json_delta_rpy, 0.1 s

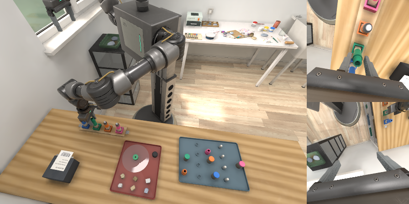R 390 -229 1351, 1 -9 -100, 79 61 -5, 110. L 544 70 899, 0 0 -100, 71 71 0, 37. Base. Camera 522 675 1646, -39 -50 -78, -78 63 -2

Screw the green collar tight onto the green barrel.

{"left": {"position": {"x": -0.1, "y": 0.4, "z": 0.0}, "rotation": {"roll": 0.0, "pitch": 0.0, "yaw": 6.9}}}
